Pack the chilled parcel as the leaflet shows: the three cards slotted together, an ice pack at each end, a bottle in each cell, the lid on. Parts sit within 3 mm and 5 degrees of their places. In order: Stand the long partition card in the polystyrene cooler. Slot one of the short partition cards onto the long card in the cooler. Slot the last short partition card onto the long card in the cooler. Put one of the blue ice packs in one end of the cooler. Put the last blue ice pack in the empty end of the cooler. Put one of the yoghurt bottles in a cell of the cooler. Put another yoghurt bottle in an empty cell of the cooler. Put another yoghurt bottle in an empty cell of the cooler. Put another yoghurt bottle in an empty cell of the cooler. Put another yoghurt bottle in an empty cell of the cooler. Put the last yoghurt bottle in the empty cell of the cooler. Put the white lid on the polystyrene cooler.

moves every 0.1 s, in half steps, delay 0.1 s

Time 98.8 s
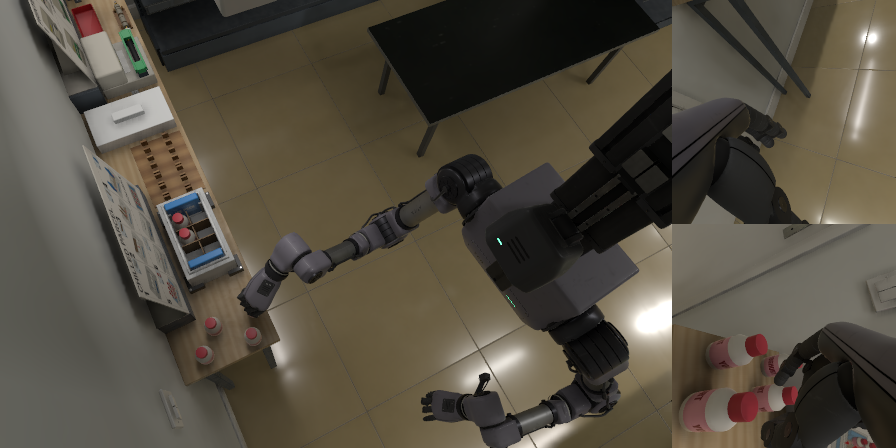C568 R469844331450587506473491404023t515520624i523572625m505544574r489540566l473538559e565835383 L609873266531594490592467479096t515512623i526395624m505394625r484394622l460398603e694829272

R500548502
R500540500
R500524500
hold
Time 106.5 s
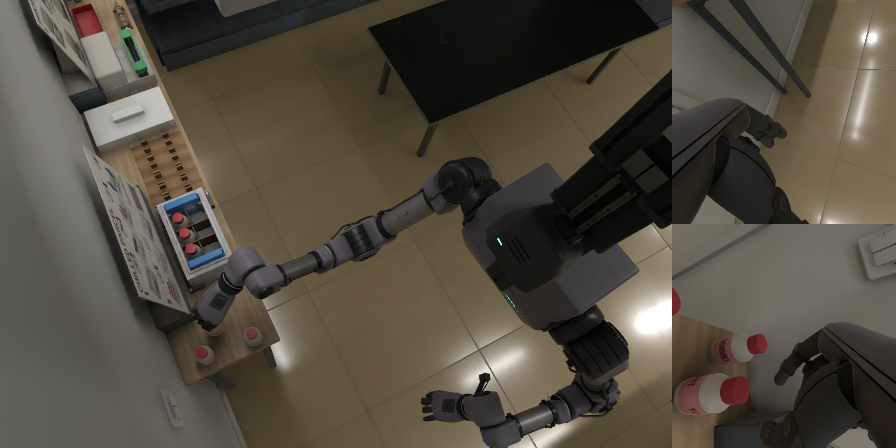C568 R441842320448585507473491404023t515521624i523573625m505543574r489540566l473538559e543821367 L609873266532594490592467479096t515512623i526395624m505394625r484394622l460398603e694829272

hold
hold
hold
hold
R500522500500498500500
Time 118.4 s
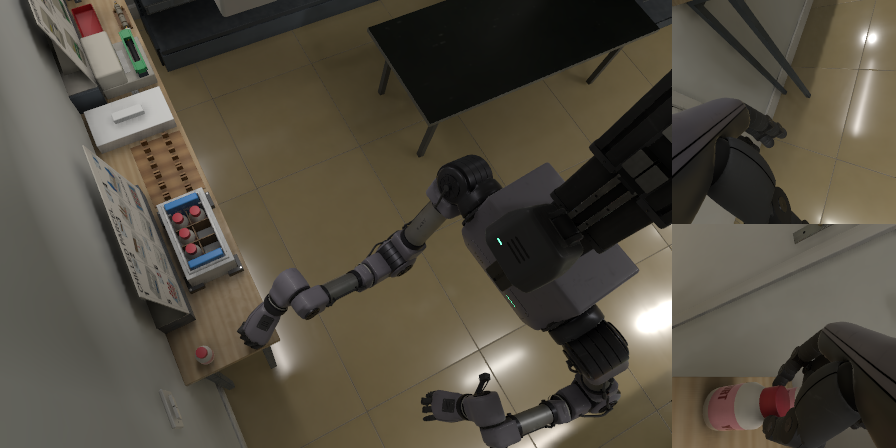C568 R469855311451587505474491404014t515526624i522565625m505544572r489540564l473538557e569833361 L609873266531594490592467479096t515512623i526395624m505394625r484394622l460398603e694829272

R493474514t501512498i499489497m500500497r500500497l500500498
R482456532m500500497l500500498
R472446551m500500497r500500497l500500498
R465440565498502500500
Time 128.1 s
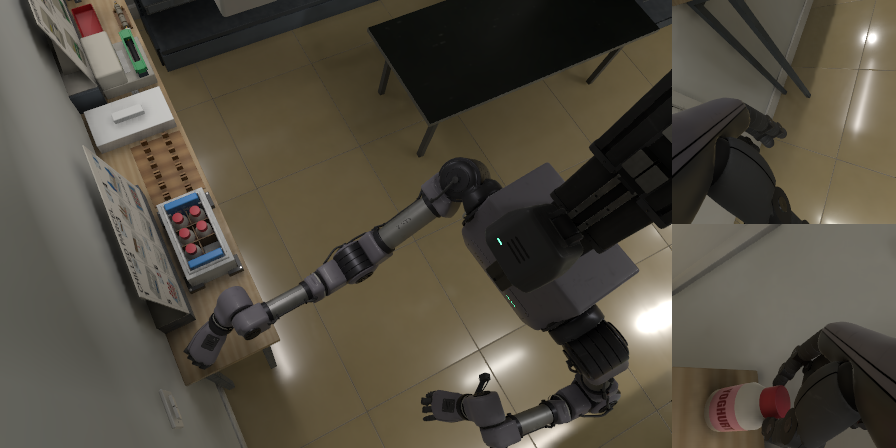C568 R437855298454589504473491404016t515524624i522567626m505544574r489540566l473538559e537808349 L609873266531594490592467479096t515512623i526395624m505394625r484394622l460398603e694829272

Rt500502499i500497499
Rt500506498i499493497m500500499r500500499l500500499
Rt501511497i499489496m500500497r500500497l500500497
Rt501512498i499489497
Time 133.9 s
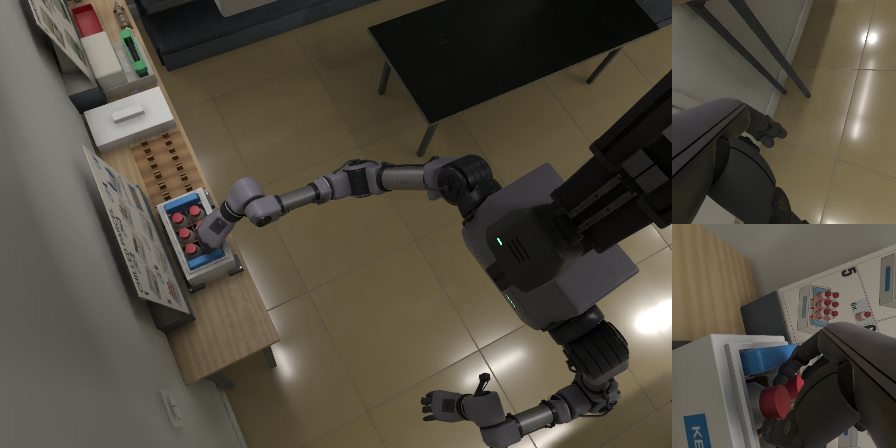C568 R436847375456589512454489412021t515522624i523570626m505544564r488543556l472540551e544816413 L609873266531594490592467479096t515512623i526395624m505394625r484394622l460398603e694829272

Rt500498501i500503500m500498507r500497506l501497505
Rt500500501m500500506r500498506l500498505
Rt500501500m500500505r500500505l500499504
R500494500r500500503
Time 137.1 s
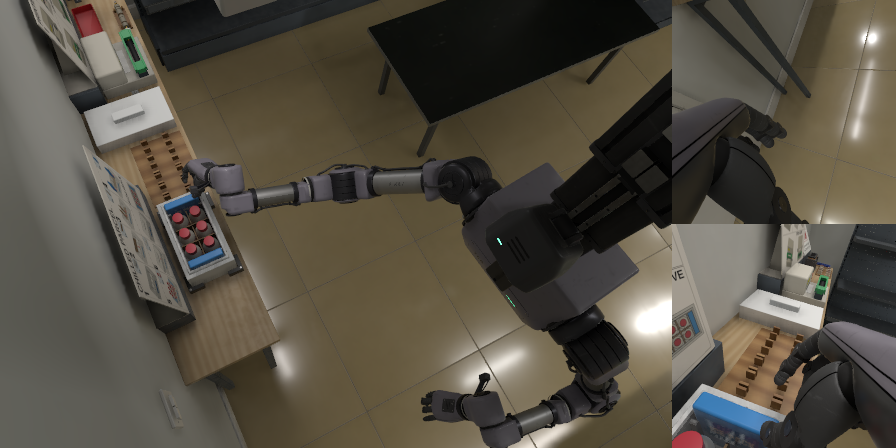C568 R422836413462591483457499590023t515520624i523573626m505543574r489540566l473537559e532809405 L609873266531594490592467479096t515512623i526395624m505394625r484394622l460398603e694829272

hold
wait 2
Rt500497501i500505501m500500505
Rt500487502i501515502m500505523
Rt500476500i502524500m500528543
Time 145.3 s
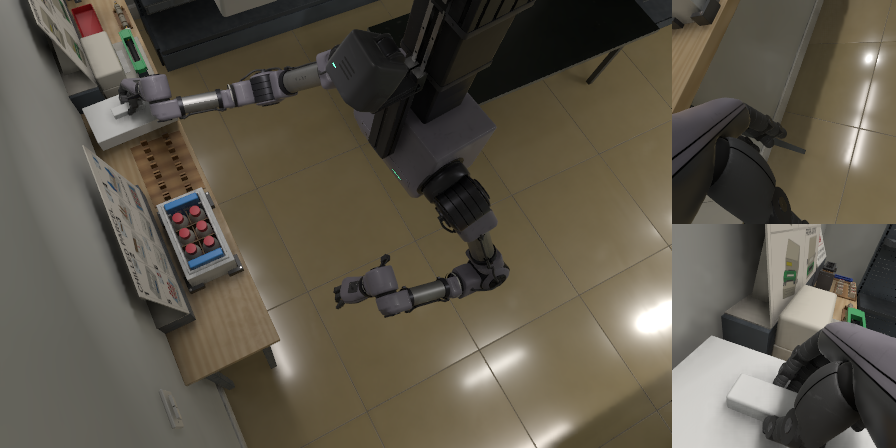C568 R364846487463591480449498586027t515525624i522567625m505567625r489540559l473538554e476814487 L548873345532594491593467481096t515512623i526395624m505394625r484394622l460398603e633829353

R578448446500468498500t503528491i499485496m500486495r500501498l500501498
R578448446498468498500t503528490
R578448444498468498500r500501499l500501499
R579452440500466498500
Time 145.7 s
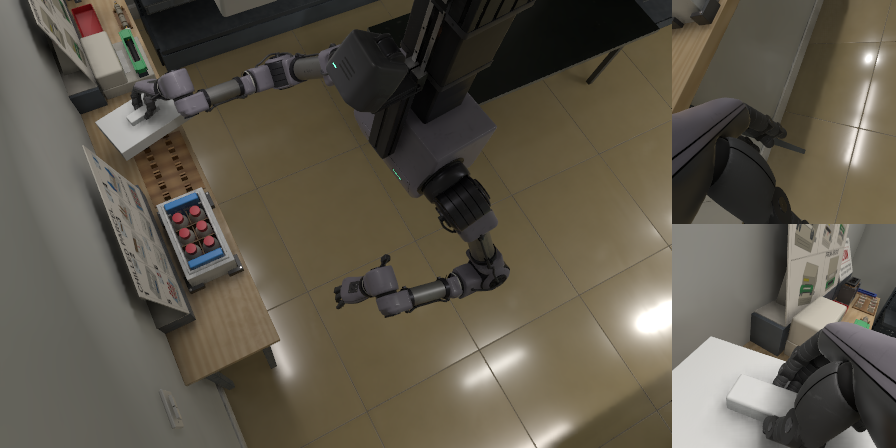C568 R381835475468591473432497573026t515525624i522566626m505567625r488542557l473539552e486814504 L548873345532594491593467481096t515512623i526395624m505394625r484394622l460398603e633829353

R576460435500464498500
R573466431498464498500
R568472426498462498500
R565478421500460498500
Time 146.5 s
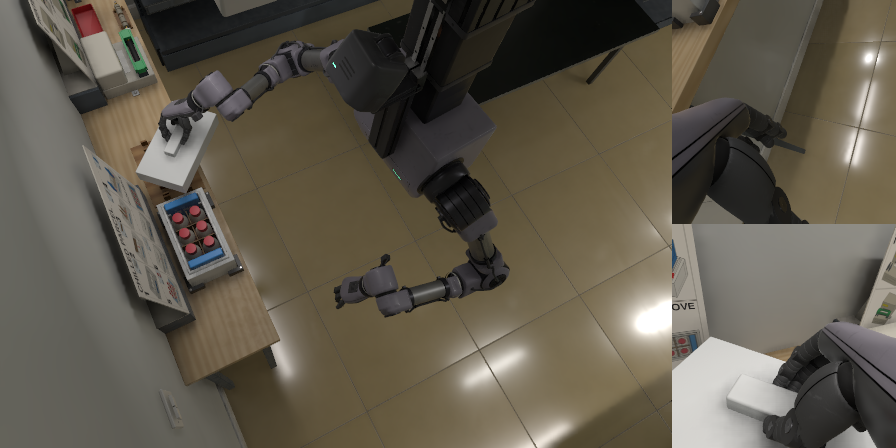C568 R411823443487591460404498527026t515526624i522567626m505567625r488542556l472540551e494815510 L548873345532594491593467481096t515512623i526395624m505394625r484394622l460398603e633829353

R532500403500462500500
R529500398500462498500m500490496
R522498395500462500500i499490497
R516498396500462500500
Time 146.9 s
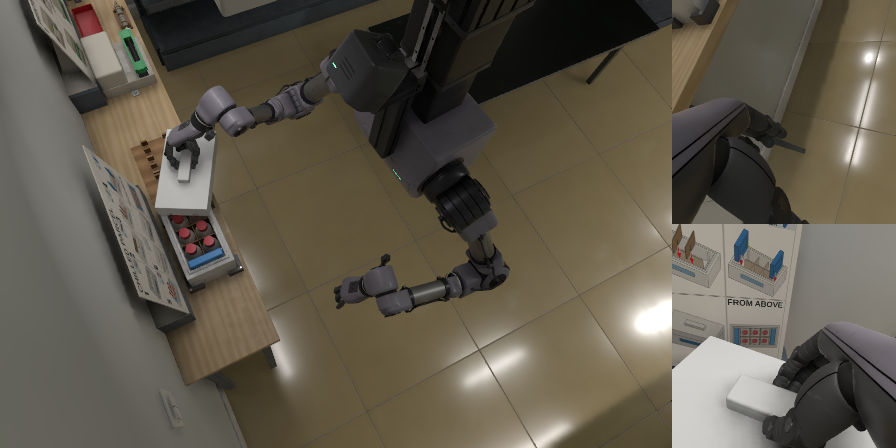C568 R420823419501591458400499495027t515525625i522567626m505567625r488543555l472541551e497832473 L548873345532594491592467481096t515512623i526395624m505394625r484394622l460398603e633829353

R513500397500464500500
R510500396500464500500
R509500400500466500500
R509502418500472500500t503524493i499489497m500489496
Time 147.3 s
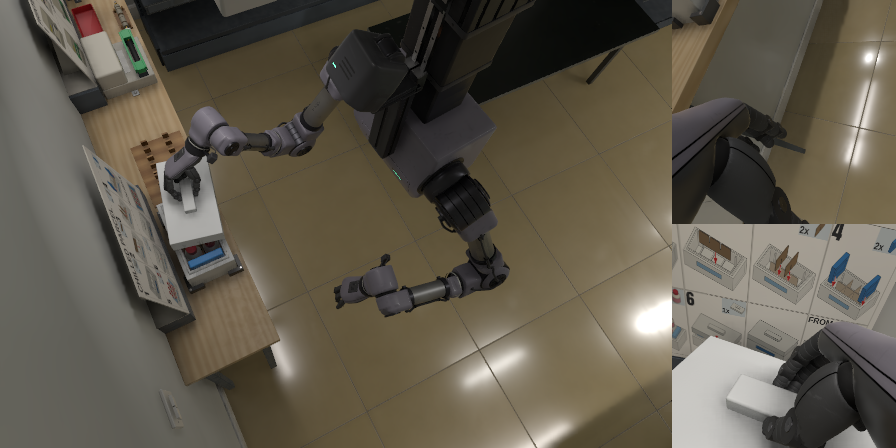C568 R423823398511591460404499471027t515525625i522566625m505566625r488543555l472541551e497832452 L548873345532594491593467481096t515512623i526395624m505394625r484394622l460398603e633829353

R508510441500480500500t503523493m500490496
R503514469498488500500t503521494i499490497
R501508487m500491497
R500502498t502521494
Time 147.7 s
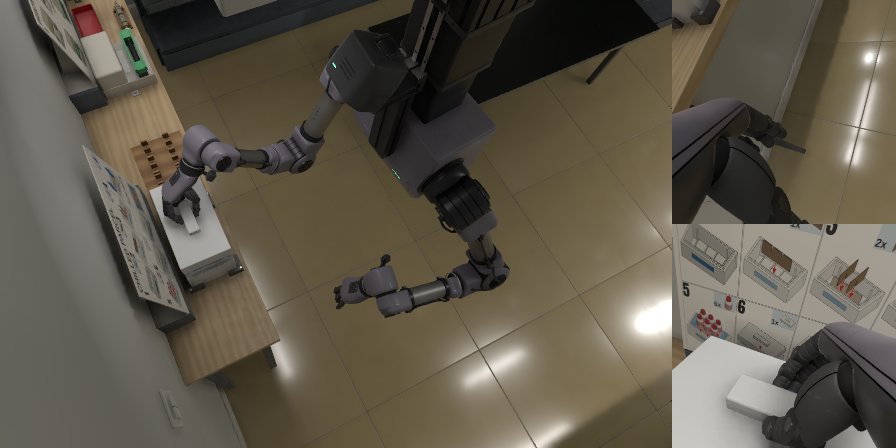C568 R424825385517591462410499456027t515525625i522566625m505566625r488543555l472541551e498830439 L548873345532594491593467481096t515512623i526395624m505394625r484394622l460398603e633829353

hold
hold
R498512502502500500500
R496524501502500502500
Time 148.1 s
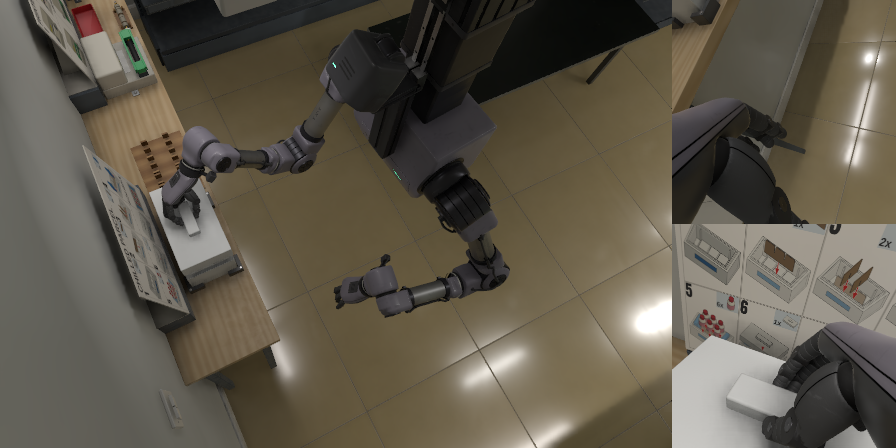C568 R424825385517591462410498455027t515525625i522566625m505566625r488543555l472541551e498830439 L548873345532594491593467481096t515512623i526395624m505394625r484394622l460398603e633829353

R496528501
R498528500
R500524500
R500520500
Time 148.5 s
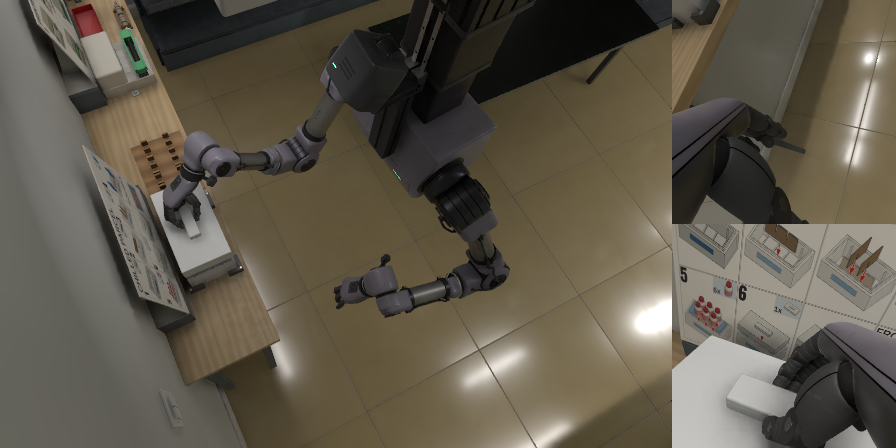C568 R424832385517591463411498455027t515525625i522566625m505566625r488543555l472541551e500831441 L548873345532594491593467481096t515512623i526395624m505394625r484394622l460398603e633829353

R500516500
R500514500
R500514500
R500512500
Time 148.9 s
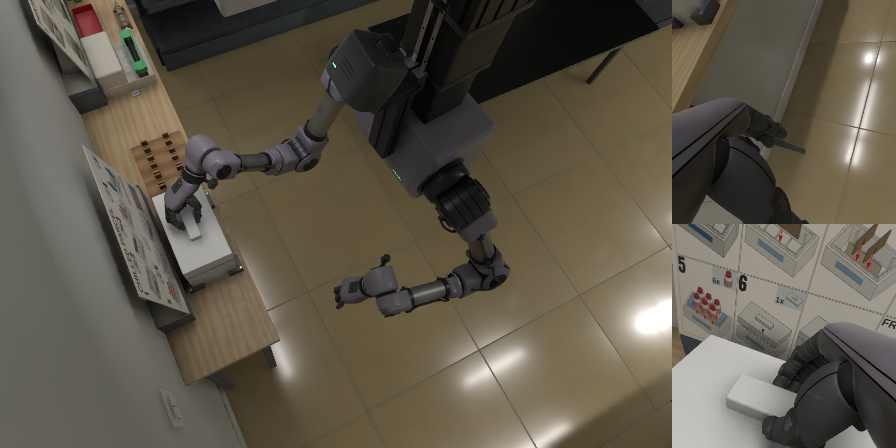C568 R424835385517591462411498455027t515525625i522566625m505567625r488543555l472541551e502832442 L548873345532594491593467481096t515512623i526395624m505394625r484394622l460398603e633829353

R500506500
Rt502524493i499489497m500490496
Rt503527491i499487496m500488495
Rt503529490i499486496m500487495
Rt502522493i499489497m500490496
Rt501508498i500496499m500497499
Rt500499500i500501500m500501500
hold
Rt500499500i500501500m500501500
Ri500501500m500501500
Rt500498500i500503500m500504500
Rt500494500i501507500m500508501r500499503l500499502
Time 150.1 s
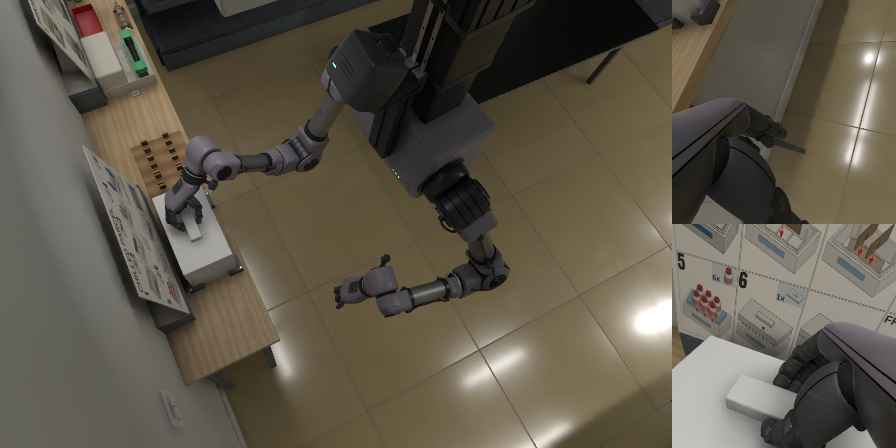C568 R424836385516591462411498455031t515522625i522568626m505568625r488543555l472541551e502833442 L548873345532594491593467481096t515512623i526395624m505394625r484394622l460398603e633829353

Rt500492500i501509500m500513501r500499505l501498505
Rt500491500i501510500m500516500r500499505l501498506
Rt500491500i501510500m500518499r500499505l500498505
Rt500490500i501511500m500518499r500499505l500499503
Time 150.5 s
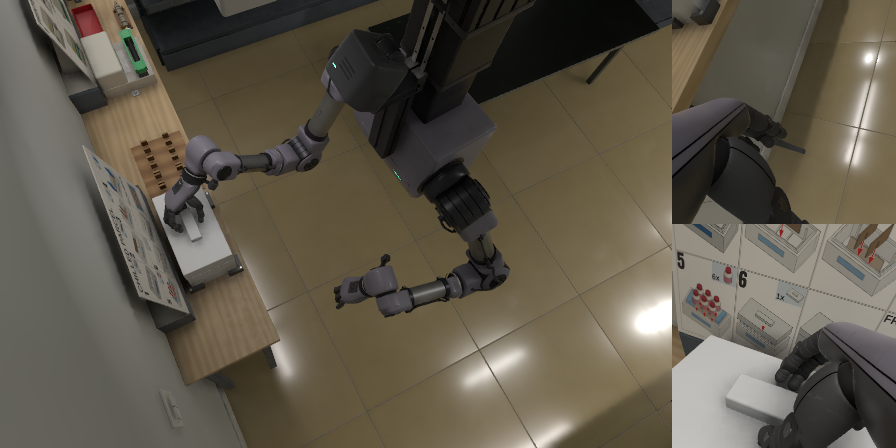C568 R424836385517591462410498455049t515515625i523578626m505580625r488542560l473538556e502833442 L548873345532594491593467481096t515512623i526395624m505394625r484394622l460398603e633829353

Rt500489500i501511500m500517498r500499504l500500502
Rt500489500i501511500m500514499r500499503
Rt500489500i501510500m500506501l500500501
Rt500489499i501510499
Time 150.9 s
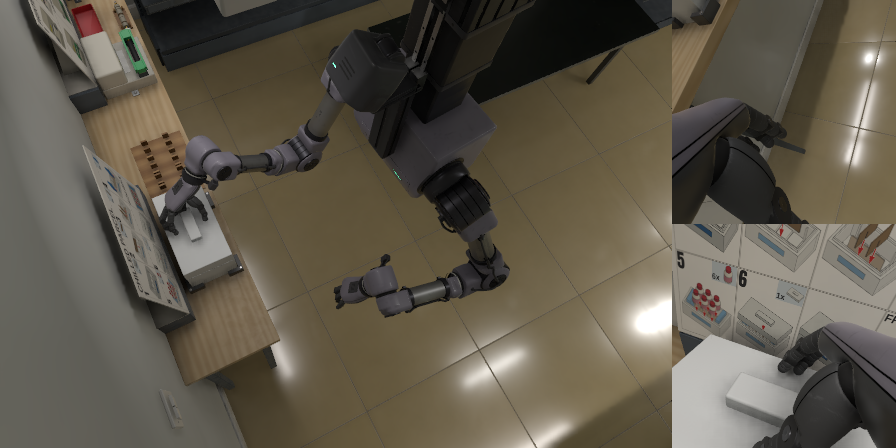C568 R424836385517591462410498455084t515500625i525594626m505604624r489540565l473538559e502833442 L548873345532594491593467481096t515512623i526395624m505394625r484394622l460398603e633829353

Rt500490498i501509498m500502501
Ri501507499m500503501
hold
hold
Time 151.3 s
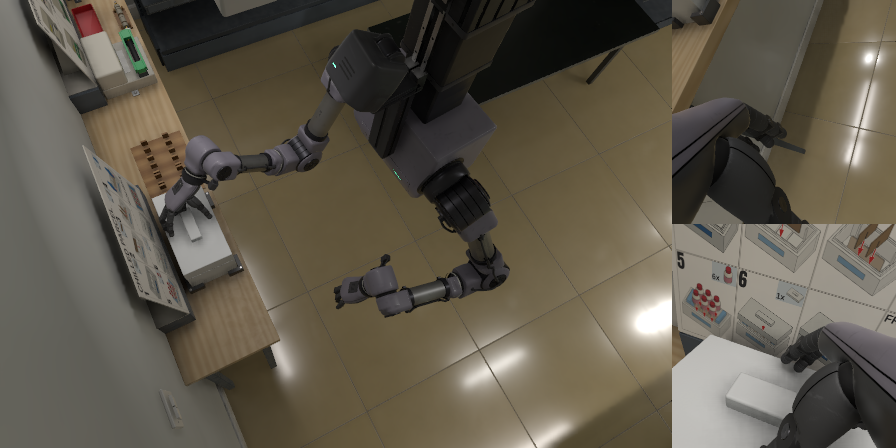C568 R424836385517591462410498455096t515488623i526606624m505606625r489540566l473538560e502833442 L548873345532594491593467481096t515512623i526395624m505394625r484394622l460398603e633829353

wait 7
Rm500499499
hold
hold
hold
hold
Rm500500501
R500498500
R500494500
R500482500
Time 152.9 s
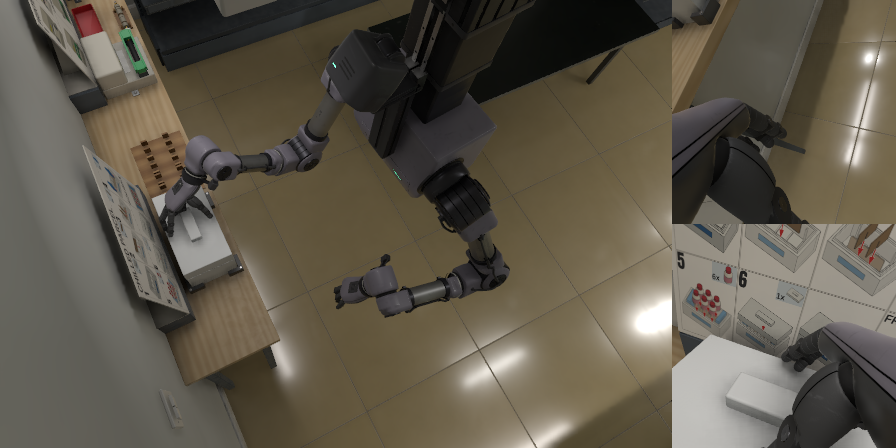C568 R424836385517591462410498455096t515488623i526606624m505606625r489540566l473538560e502833442 L548873345532594491593467481096t515512623i526395624m505394625r484394622l460398603e633829353

R501466504
R506450519
R512442536
R516446556
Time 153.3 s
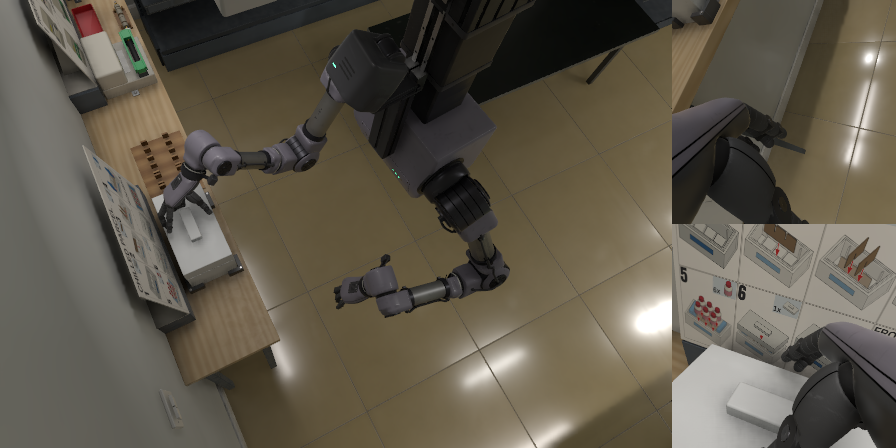C568 R424829386517591462410498456096t515488623i526606624m505606626r489540566l473538560e500832442 L548873345532594491593467481096t515512623i526395624m505394625r484394622l460398603e633829353

R521458567
R523466571
R523470567
R517476550500498500500
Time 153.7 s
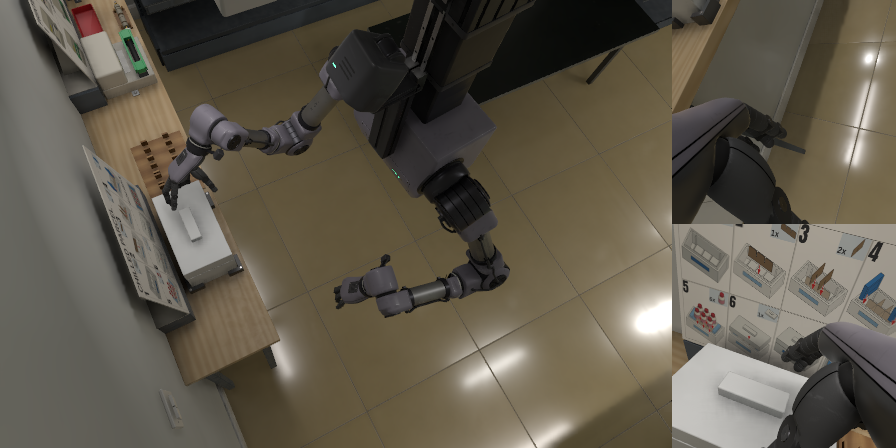C568 R429818402516591463410498456096t515488623i526606624m505606626r489540566l473538560e493831464 L548873345532594491593467481096t515512623i526395624m505394625r484394622l460398603e633829353

R511484534
R506492517
hold
R500500500
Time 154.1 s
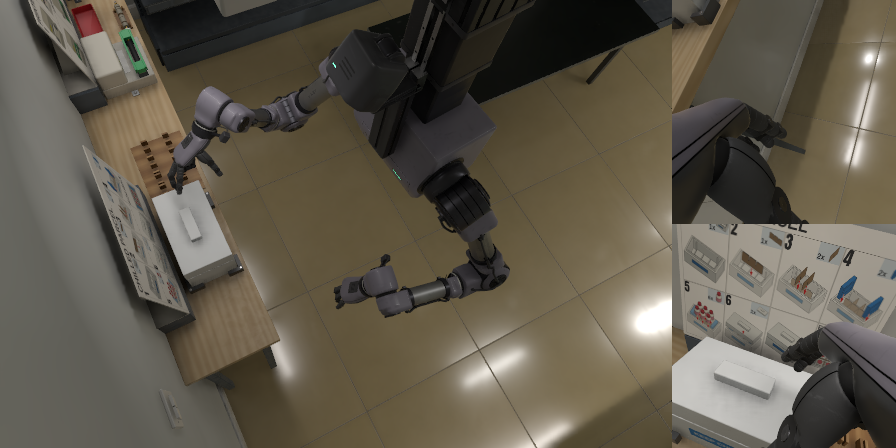C568 R431815408516591463411497455096t515488623i526606624m505606626r489540566l473538560e492829474 L548873345532594491593467481096t515512623i526395624m505394625r484394622l460398603e633829353

hold
hold
hold
hold
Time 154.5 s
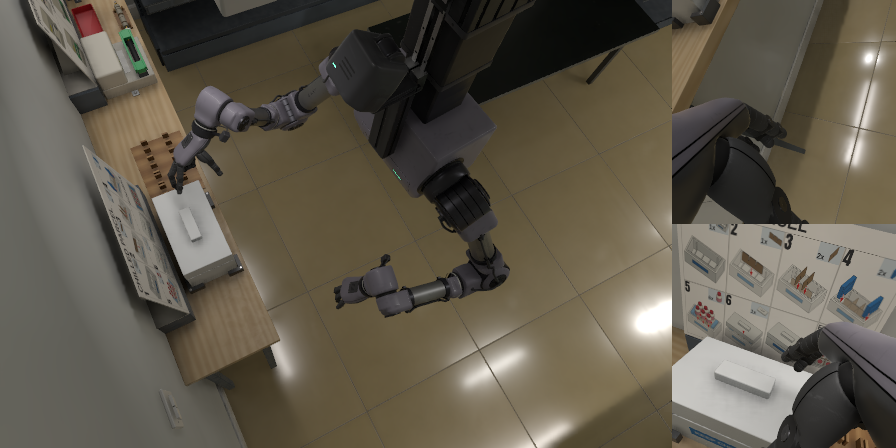C568 R431815408516591463411498455096t515488623i526606624m505606626r489540566l473538560e491829475 L548873345532594491593467481096t515512623i526395624m505394625r484394622l460398603e633829353

hold
hold
hold
hold
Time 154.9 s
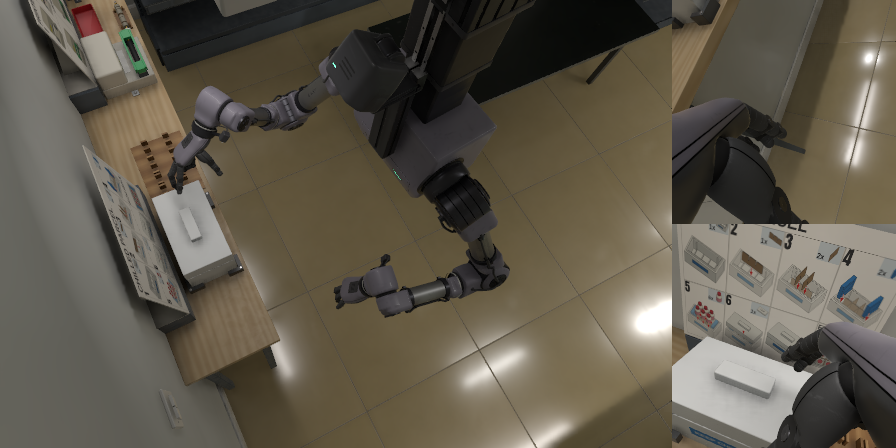C568 R431815408516591463411498455096t515488623i526606624m505606626r489540566l473538560e491829475 L548873345532594491593467481096t515512623i526395624m505394625r484394622l460398603e633829353

hold
hold
hold
hold
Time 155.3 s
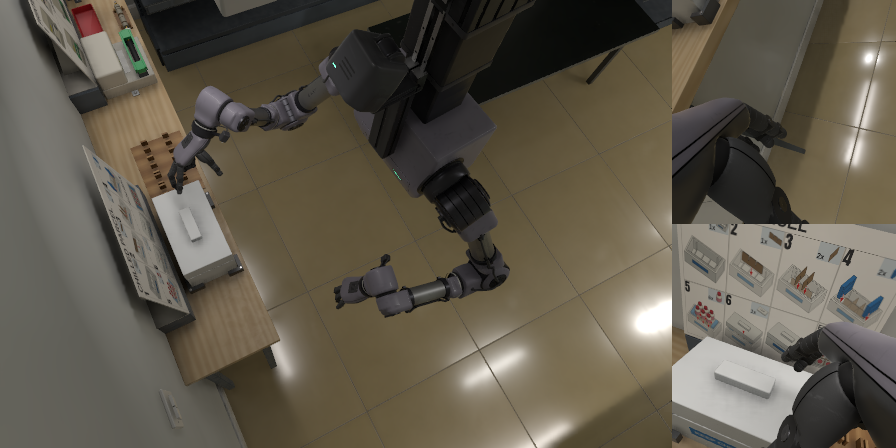C568 R431815408516591463411498455096t515488623i526606624m505606626r489540566l473538560e491829475 L548873345532594491593467481096t515512623i526395624m505394625r484394622l460398603e633829353

done
